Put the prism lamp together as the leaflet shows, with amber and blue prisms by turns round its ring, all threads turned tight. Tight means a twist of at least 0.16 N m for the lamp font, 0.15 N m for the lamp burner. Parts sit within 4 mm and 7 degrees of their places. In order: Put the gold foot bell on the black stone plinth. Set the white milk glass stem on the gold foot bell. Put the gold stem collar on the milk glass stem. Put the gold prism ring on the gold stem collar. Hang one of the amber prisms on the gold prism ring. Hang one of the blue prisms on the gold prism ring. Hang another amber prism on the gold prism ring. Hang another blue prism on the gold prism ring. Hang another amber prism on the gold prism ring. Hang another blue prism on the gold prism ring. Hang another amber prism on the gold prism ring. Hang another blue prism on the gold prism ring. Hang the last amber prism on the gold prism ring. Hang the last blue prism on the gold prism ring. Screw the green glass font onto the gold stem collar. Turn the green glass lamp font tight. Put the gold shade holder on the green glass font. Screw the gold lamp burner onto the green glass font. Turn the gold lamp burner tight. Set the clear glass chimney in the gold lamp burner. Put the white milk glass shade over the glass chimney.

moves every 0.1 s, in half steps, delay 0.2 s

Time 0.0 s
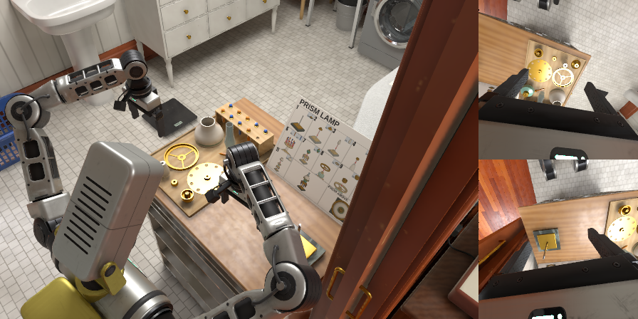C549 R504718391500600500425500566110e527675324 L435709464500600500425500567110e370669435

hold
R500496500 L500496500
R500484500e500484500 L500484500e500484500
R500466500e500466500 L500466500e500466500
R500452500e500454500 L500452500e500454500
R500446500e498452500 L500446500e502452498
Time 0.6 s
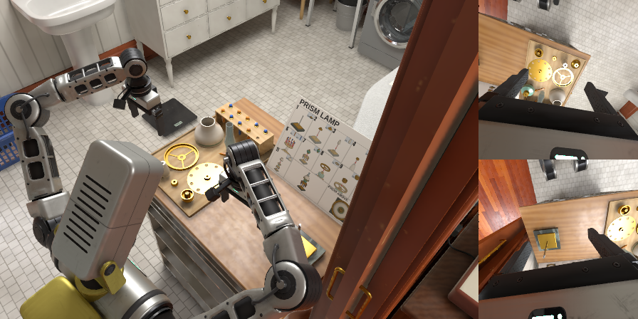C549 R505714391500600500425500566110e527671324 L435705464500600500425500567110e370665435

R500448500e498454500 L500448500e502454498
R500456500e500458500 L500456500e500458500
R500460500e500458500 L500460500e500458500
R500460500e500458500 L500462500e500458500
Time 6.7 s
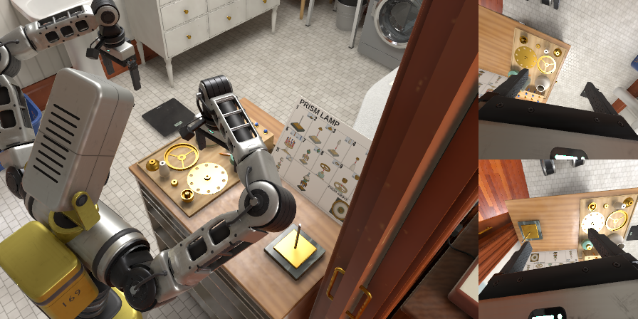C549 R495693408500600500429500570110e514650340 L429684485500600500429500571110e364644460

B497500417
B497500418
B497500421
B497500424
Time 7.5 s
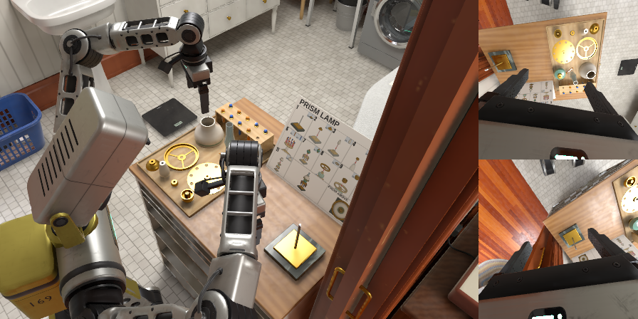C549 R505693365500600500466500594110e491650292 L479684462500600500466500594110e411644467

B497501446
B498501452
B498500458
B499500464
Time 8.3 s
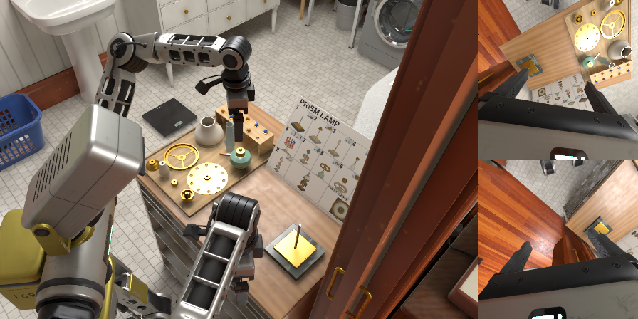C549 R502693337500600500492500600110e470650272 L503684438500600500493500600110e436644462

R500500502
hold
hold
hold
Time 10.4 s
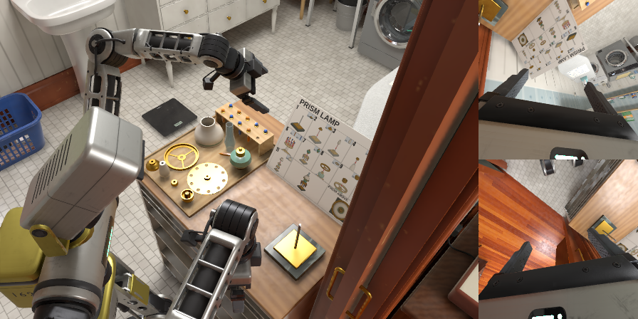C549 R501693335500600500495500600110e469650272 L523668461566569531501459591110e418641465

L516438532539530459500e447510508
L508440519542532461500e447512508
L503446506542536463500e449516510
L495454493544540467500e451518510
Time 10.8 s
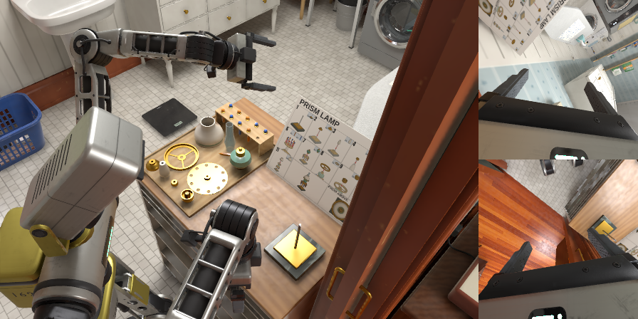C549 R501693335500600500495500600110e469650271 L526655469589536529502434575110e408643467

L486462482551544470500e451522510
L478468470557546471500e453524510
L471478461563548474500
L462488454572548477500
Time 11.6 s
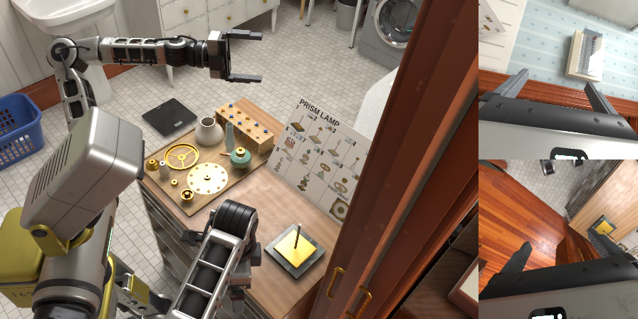C549 R501693335500600500495500600110e469650271 L513647454594497467489403479110e390653471

L437566475596546481500
L434582486595546483500
L431592498591546485500e481528508
L429598508583548490500e485528510
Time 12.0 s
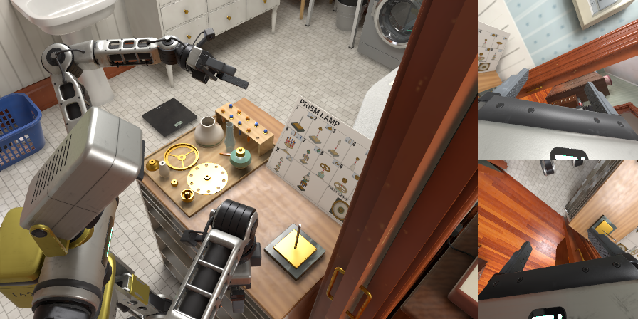C549 R501693335500600500495500600110e469650271 L501660450582513444465434434110e384658472

L425602517576548495500e487524508
L424600525570548498500e489522505
L425596531563546501500e491520505
L426588535553544504500e493518505
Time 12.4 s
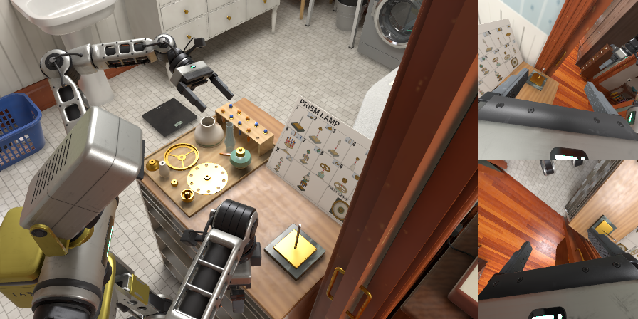C549 R501693335500600500495500600110e469650271 L483684454559547435433484428110e381664474

L428580537545542507500e495516505
L432570536539540509500e496514504
L436558536533536510500e496512502
L443548533525530511500e496512502
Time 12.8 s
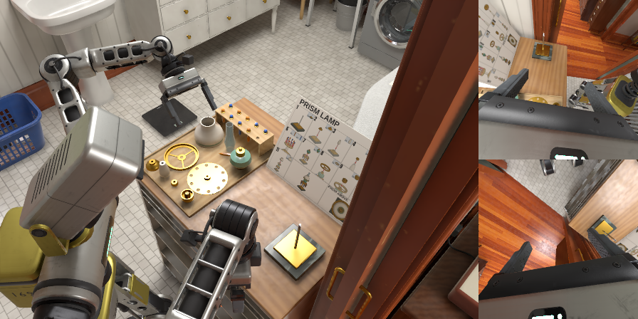C549 R501693335500600500495500600110e469650271 L468700462537570439414500449110e379668475

L451540530521526510500e498510502
L459530525517522508500e498508502
L468522518511516507500e498506502
L479514513507510505500e500504502
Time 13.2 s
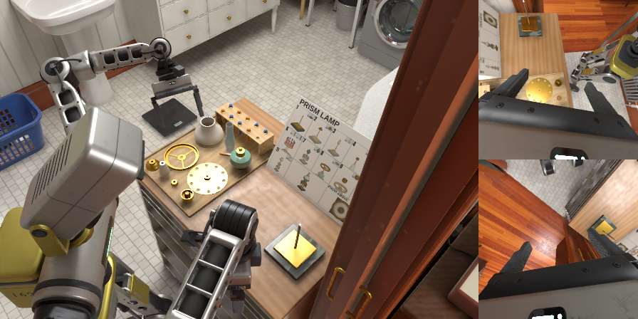C549 R501693335500600500495500600110e469650272 L459708467523579444407502464110e378671475

L489508507504506504500
hold
hold
L498500500500500500460
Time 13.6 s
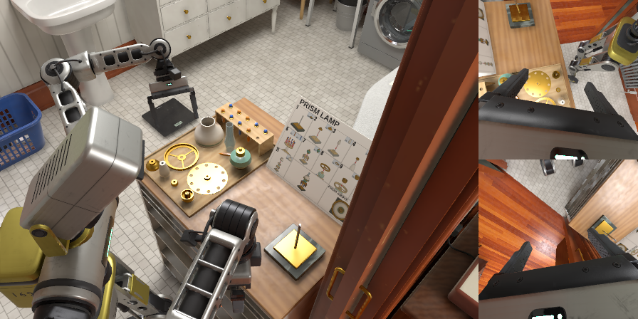C549 R501693335500600500495500600110e469650272 L456710469518582445405500469110e378671475

L491506507500500500460
L480516515500500500460
L463546527500500500472
L450578536
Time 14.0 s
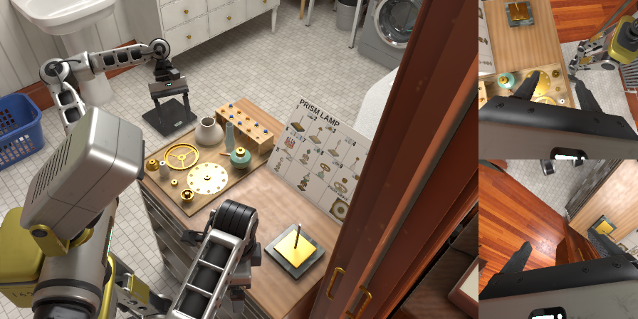C549 R501693335500600500495500600110e469650271 L454711470518582446405500469068e377671474

L442600541
L441610543
L441614543
L440614541
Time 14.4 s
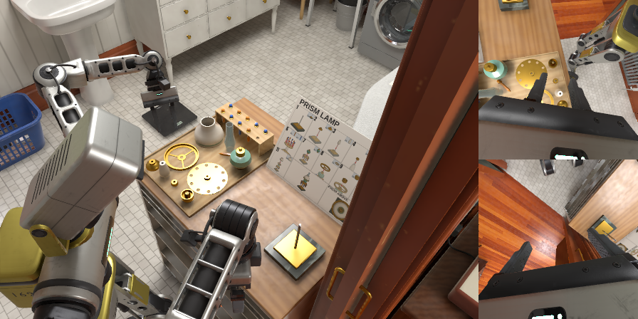C549 R501693335500600500495500600110e469650271 L442731479518581445405500469043e371674472

L442614539
L442612541502498502500
L446608539
L452600534
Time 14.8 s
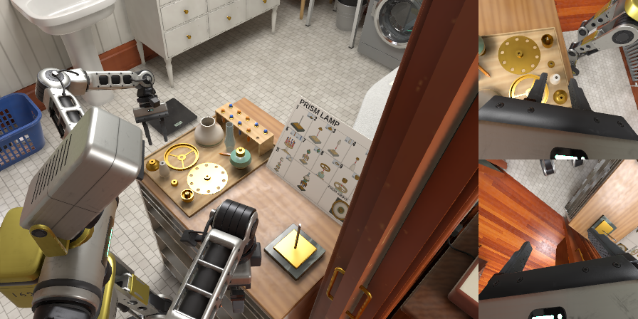C549 R501693335500600500495500600110e469650271 L429758489519582445405500468043e372680474

L467576524
L480548515
L491522507
L496508502
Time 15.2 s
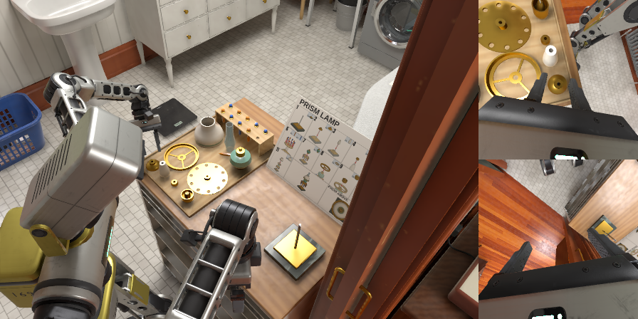C549 R501693335500600500495500600110e469650271 L423772493518582445405500468043e375685477

hold
hold
hold
L500504496
L499514494
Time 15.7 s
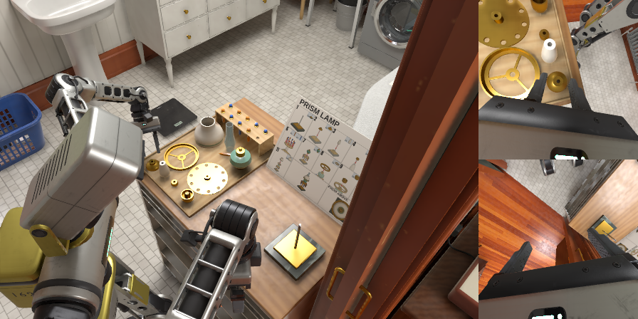C549 R501693335500600500495500600110e469650271 L422773493518582446405500468043e375686477

L499526490500502500500
L499536488
L499534490
L500528498
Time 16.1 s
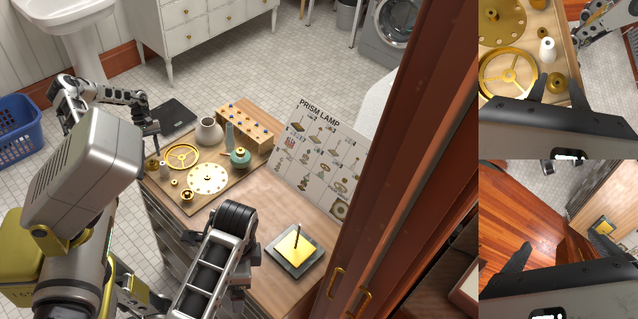C549 R501693335500600500495500600110e469650272 L422778491518582446405500469043e376687478

L500518500
L500508500500500500472
hold
hold
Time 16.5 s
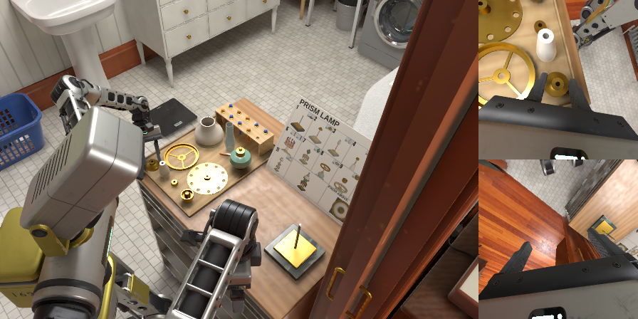C549 R501693335500600500495500600110e469650272 L422782491518582446405500469043e378689479

hold
L500498500
L500484500
L502466498
L509436493e474476481
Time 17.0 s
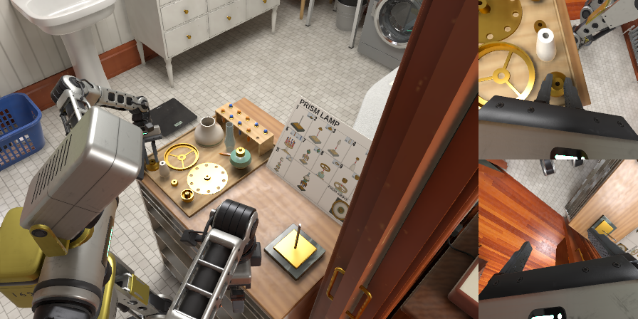C549 R501693335500600500495500600110e469650272 L422782491518582446405500469023e377688479

L519410488e469466475
L539400475e477464479
L558404461
L576420447
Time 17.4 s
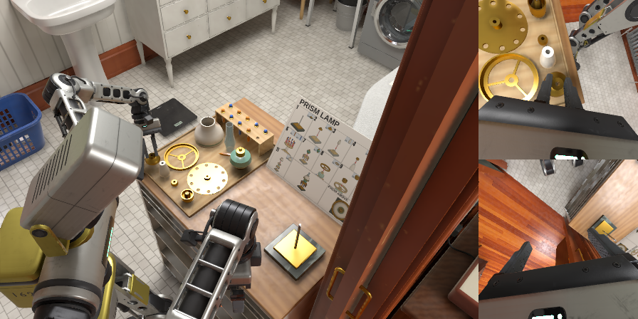C549 R501693335500600500495500600110e469650272 L425767489518582446405500469023e372681475

L587434439
L597450434
L601462432
L602472429
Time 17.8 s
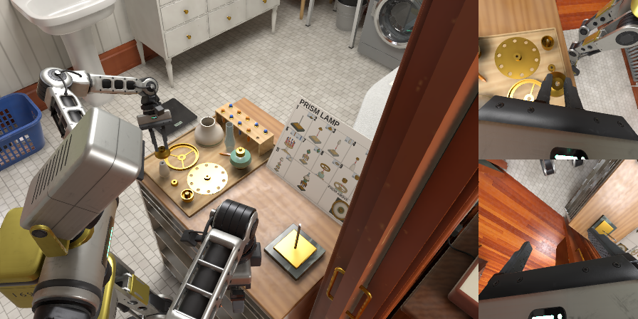C549 R501693335500600500495500600110e469650272 L444749476517582446405500469023e374677475

L602476429
L602482429
L604488429
L604492429
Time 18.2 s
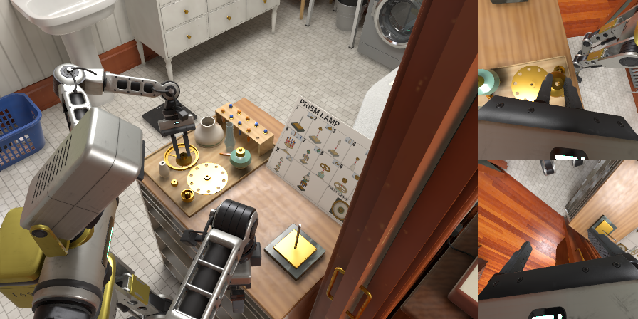C549 R501693335500600500495500600110e469650272 L463745462517582446405500469023e386681482

L604494429
L604494429
L604496427
L604498429
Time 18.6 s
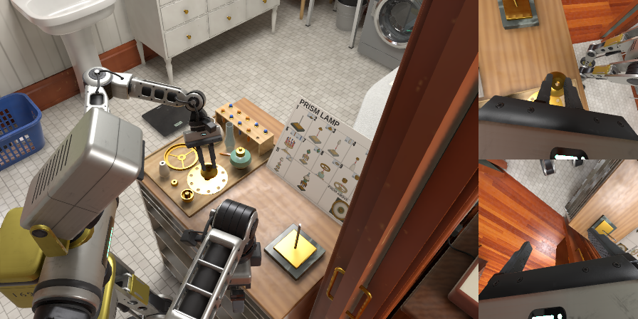C549 R501693335500600500495500600110e469650272 L485743447517582446405499469023e407691488

L604500429e619552486
L604500429e618542474
L604498429e618534462
L604498429e613528452
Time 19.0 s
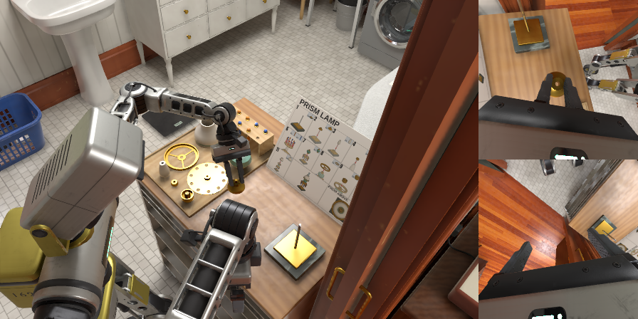C549 R501693335500600500495500600110e469650272 L506743431517582445405499469023e432703485

L605494431e610518443
L597492434e599510438
L588488441e585500438
L564488458
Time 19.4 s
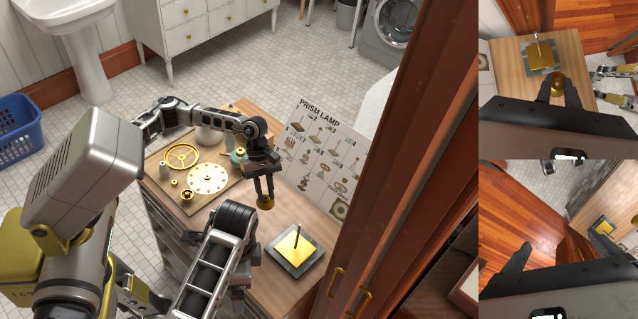C549 R501693335500600500495500600110e469650272 L531741414517582445405499469023e456708473

L539492475
L519496492
hold
hold
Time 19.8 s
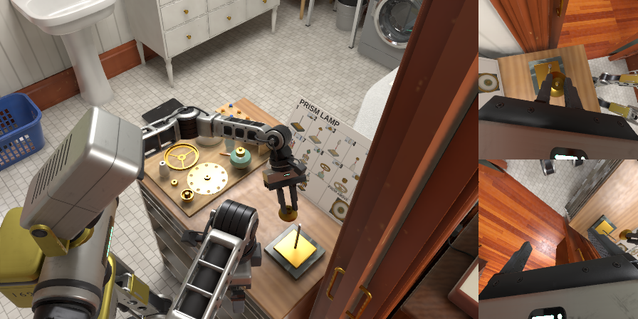C549 R501693335500600500495500600110e469650271 L540740407517582446405500469023e465707465

hold
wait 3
L507500493
L516498484
L527500471
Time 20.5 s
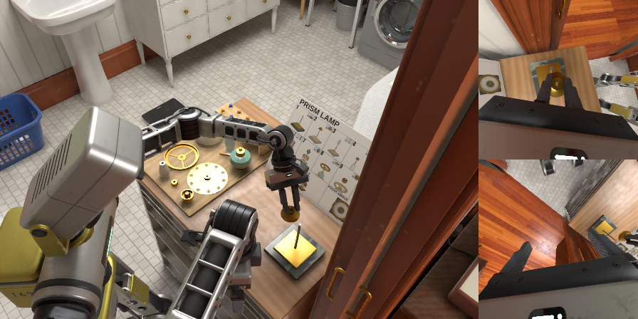C549 R501693335500600500495500600110e469650271 L541740407518582446405500469023e466707464

L532504462
L525510471
L514514486
L504520496
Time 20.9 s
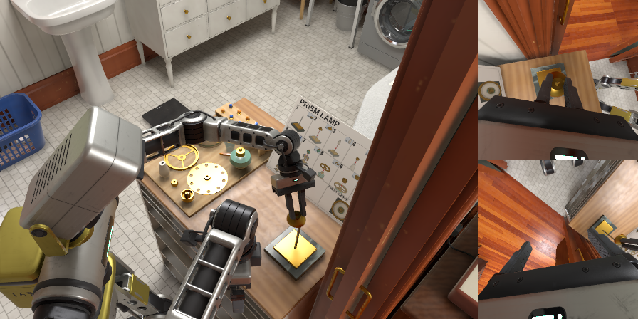C549 R501693335500600500495500600110e469650271 L547740400517582446405500469023e471707458

L500522500
L500522500
L500520500
L500512500
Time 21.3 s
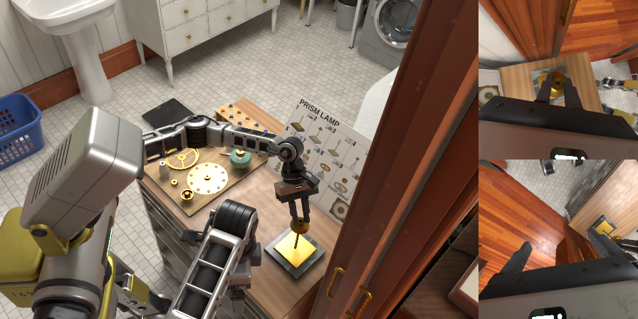C549 R501693335500600500495500600110e469650271 L547744400518582446405500469023e471709457

hold
hold
L500510500
L500522500
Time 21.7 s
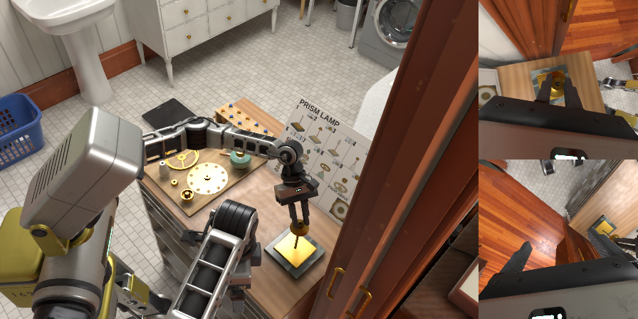C549 R501693335500600500495500600110e469650271 L547747400518582446405500469023e471710457

L500544500
L500560500
L498574500
L498578500
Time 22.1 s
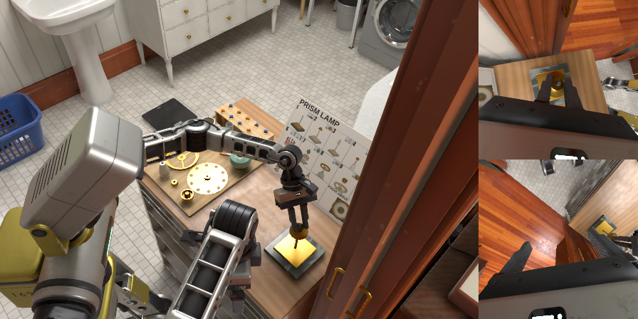C549 R501693335500600500495500600110e469650271 L547755400518582446405500469023e470713457

L500578500
L500570500
L500552500
L500534500
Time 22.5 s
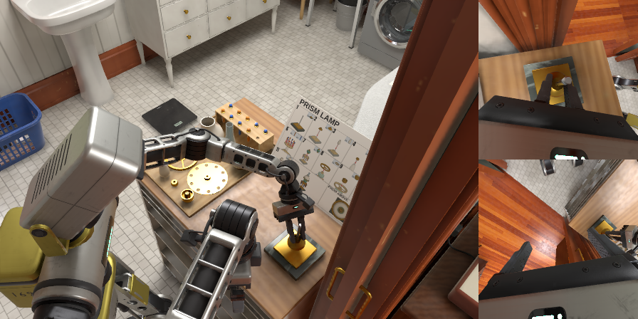C549 R501693335500600500495500600110e469650271 L547771400518582445405500469023e470720454

L500518500
L500508500500500500516
hold
hold
